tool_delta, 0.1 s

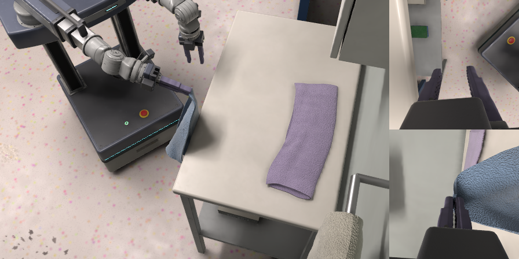R -122 1107 774, 91 28 -29, -27 96 8, 3. L -111 1277 1029, 3 100 -1, -98 3 20, 36. Camera 2105, -8 86 50, 100 9 0

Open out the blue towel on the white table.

R491484549500500500497 L498494500503500493509
